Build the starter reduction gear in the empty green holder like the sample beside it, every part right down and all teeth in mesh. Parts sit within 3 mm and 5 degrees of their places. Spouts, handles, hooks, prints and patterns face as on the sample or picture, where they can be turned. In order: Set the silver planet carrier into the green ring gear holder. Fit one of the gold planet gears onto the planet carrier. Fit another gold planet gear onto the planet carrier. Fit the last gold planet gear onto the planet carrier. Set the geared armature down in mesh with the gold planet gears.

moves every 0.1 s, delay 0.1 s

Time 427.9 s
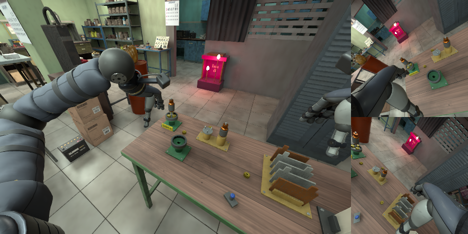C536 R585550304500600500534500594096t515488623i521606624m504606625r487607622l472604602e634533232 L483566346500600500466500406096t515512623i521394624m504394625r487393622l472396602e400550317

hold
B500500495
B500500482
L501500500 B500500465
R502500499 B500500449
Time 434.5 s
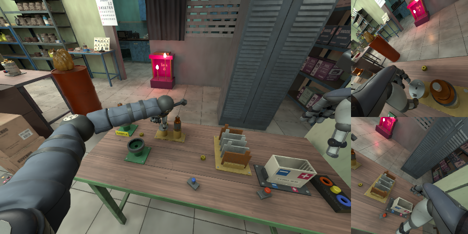C536 R585549304500600500534500594096t515488623i521606624m504606625r487607622l472604602e634532232 L483613387500600500547500412028t515483624i515423625m506456574r490460566l479461560e422568328

L500500500t500496500i500504500
Lt500496500i500499500
Lt500501500i499500500
Lt500493499i500507499m500500499r500500499l500500499
Lt501486497i502515497m500500497r500500497l500500497
Lt501480495i502520495m500500497
Lm500500497r500500497l501500497
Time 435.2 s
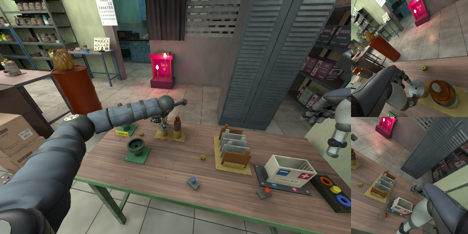C536 R585549304500600500534500594096t515488623i521606624m504606625r487607622l472604602e634532232 L483613387500600500548500412022t515479624i515427625m506456573r490460565l479461558e423568328

Lt501480495i502520495m500500497r500500497
Lm500500497r500500497l501500498
L500498500m500500497r500500497l500500498
L500491500e500492501
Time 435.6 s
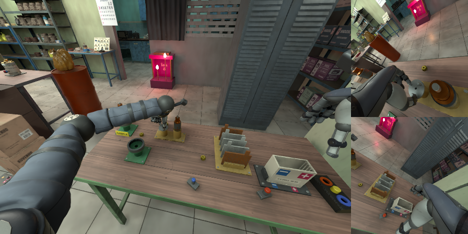C536 R585549304500600500534500594096t515488623i521606624m504606625r487607622l472604602e634532232 L483613387500600500548500412021t515478624i515428625m506456569r491460561l479461555e423568328

L500483500m500500497r500500497l500500498
L500477499
L501476499m500500497r499499498l500499498
L502474500500501500500
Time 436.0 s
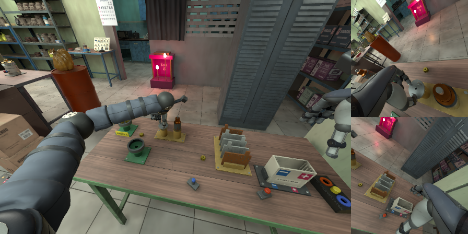C536 R585550304500600500534500594096t515488623i521606624m504606625r487607622l472604602e634533232 L483608387500600500548500412021t515478624i515428625m506456565r491460558l479460553e423565328

L501474499500503500500
L492476489500508500500m500499499r500498499l500499499
L482477479500513500500
L476481474500516500500
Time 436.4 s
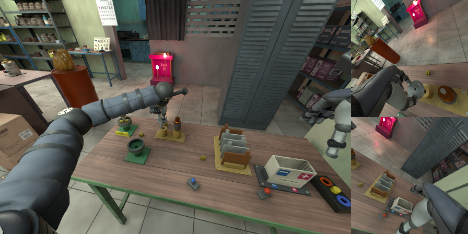C536 R585550304500600500534500594096t515488623i521606624m504606625r487607622l472604602e634533232 L482598385500600500543500410021t515478624i515428625m506456563r490459557l478459552e420562328

L475486473500517500500
L477490474500517500500e462494476
L479492475500517500500e464493474
L479493475500517500500
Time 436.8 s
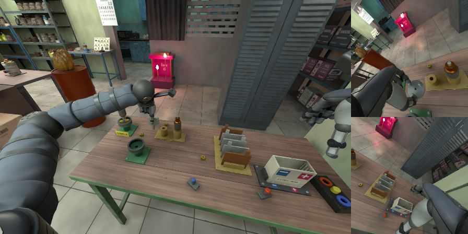C536 R585550304500600500534500594096t515488623i521606624m504606625r487607622l472604602e634533232 L472592374500600500519500402022t515478624i515428625m506455563r490458556l478459551e403559319

L478495474499518500500
L476497473499518500500
L476499473500517499500
L478504475500515499500
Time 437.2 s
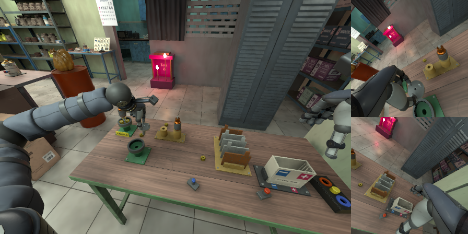C536 R585550304500600500534500594096t515488623i521606624m504606625r487607622l472604602e634533232 L462591363499600500492500400022t515478624i515428625m506455563r490458556l478459551e388558305

L480510478499513500500
L488516486499509500500
L496519495500505500500
L500513500
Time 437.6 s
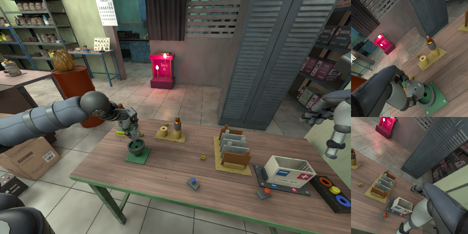C536 R585550304500600500534500594096t515488623i521606624m504606625r487607622l472604602e634533232 L454595354500600500473500404022t515478624i515428625m506455563r490458556l478459551e378556290

hold
hold
hold
hold
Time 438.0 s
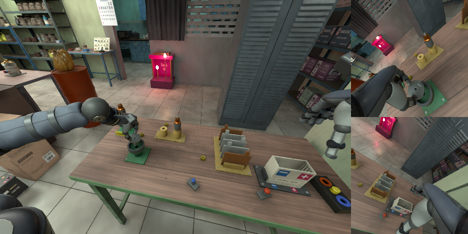C536 R585550304500600500534500594096t515488623i521606624m504606625r487607622l472604602e634533232 L454599354500600500472500404022t515478624i515428625m506455563r490458556l478459551e378557289

hold
L501502500
L502506499
L502508499
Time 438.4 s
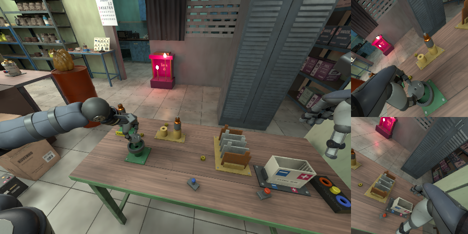C536 R585550304500600500534500594096t515488623i521606624m504606625r487607622l472604602e634533232 L454599354500600500472500404022t515478624i515428625m506455563r490458556l478459551e378557289

L500507500
L497505500
L494504501
L495507501
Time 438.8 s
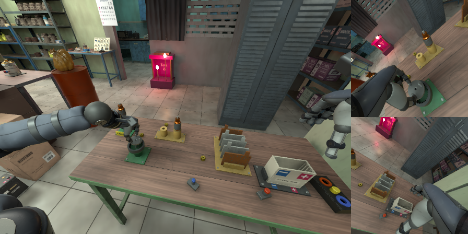C536 R585550304500600500534500594096t515488623i521606624m504606625r487607622l472604602e634533232 L454603354500600500472500404022t515478624i515428625m506455563r490458556l478459551e377557289

L497510501
L499513500
L500515500
L500514500
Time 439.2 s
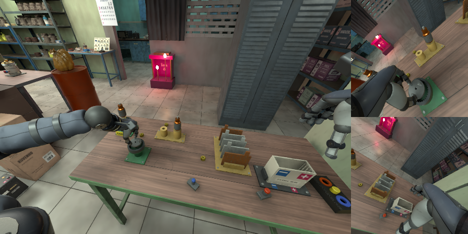C536 R585550304500600500534500594096t515488623i521606624m504606625r487607622l472604602e634533232 L453607354500600500472500404022t515478624i515428625m506455563r490458556l478459551e377557288

L500509500
L500504499
L500501500
hold
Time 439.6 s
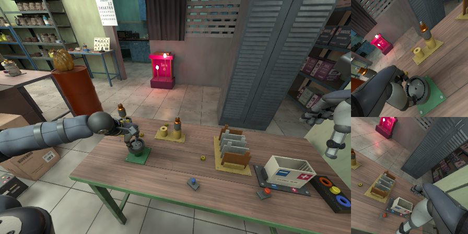C536 R585550304500600500534500594096t515488623i521606624m504606625r487607622l472604602e634533232 L453612354500600500472500404021t515478624i515428625m506455563r490458556l478459551e377558288

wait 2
Lt501490498i501510498
Lt500499500i500500501
Lt500502500i500498500
Lt500503500i500497500
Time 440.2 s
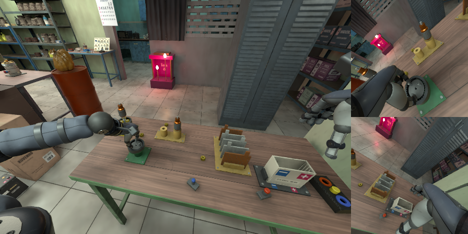C536 R585550304500600500534500594096t515488623i521606624m504606625r487607622l472604602e634533232 L453612354500600500472500404022t515478624i515427625m506455563r490458556l478459551e377558288

Lt500504500i500496500
Lt500504500
Lt500505500i500496500
Lt500505500i500495500
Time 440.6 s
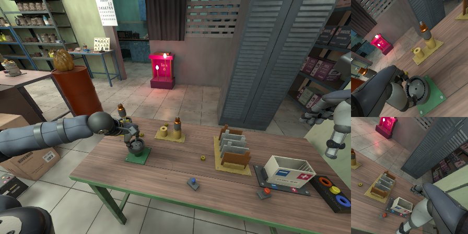C536 R585550304500600500534500594096t515488623i521606624m504606625r487607622l472604602e634533232 L453612355500600500472500404023t515479624i515426625m506455563r490458556l478459551e377558288

Lt500506501
Lt500506501i499494500
L500496500t500507501
L499489499t500508501i499494500
L500481502500499500500t500504500i500501500m500501502r500501502l500501501
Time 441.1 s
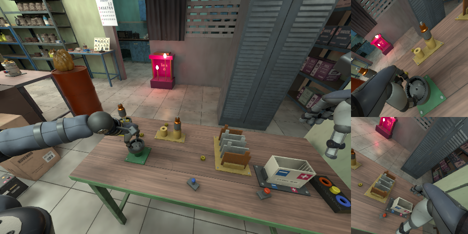C536 R585550304500600500534500594096t515488623i521606624m504606625r487607622l472604602e634533232 L453611354500600500472500404029t515482624i515421625m506455563r490458556l478459551e377558288

L500474506499498500500t500499500m500501506r500500504l500501503
L500478518499495500500m500502507r500501503
L499491536500491500500t500498500m500501507r500501506l501501505
L499506549500487500500m500500505
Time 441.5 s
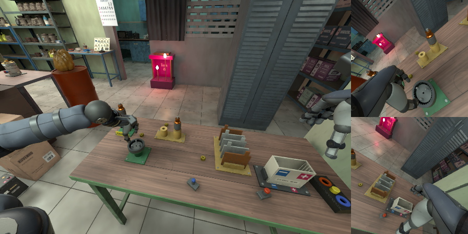C536 R585550304500600500534500594096t515488623i521606624m504606625r487607622l472604602e634533233 L453602358500600500475500403031t515485624i515422625m506457568r490458559l478460553e378558291

L499517552500484500500r500501505l500500503e521509532
L499526548501484500500m500499502r500500502l500500502
L499533543501485500500r500500502l500500502
L499537530501488500500
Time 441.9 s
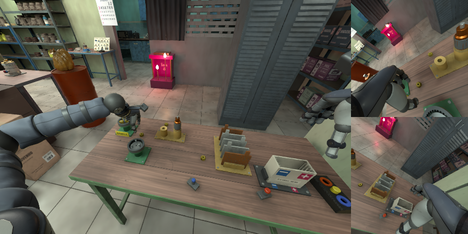C536 R585550304500600500534500594096t515488623i521606624m504606625r487607622l472604602e634533232 L452608379500600499497499400030t515484624i515422625m506457573r490460565l478460558e388561304

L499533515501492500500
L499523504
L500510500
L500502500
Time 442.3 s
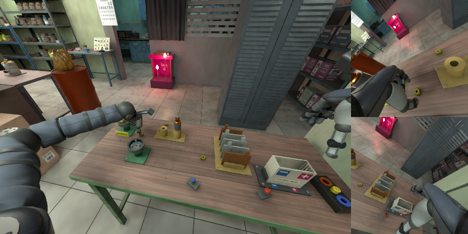C536 R585550304500600500534500594096t515488623i521606624m504606625r487607622l472604602e634533232 L452621387501600499509499400030t515484624i515422625m506456574r490460566l478461559e393566309

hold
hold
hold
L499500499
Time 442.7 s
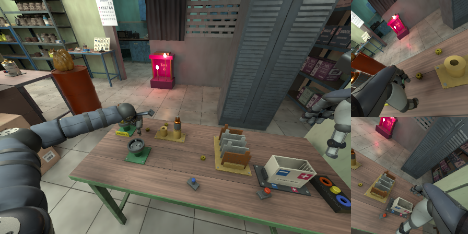C536 R585550304500600500534500594096t515488623i521606624m504606625r487607622l472604602e634533232 L452622388500600500509500400030t515484624i515422625m506456574r490460566l478461559e393567309

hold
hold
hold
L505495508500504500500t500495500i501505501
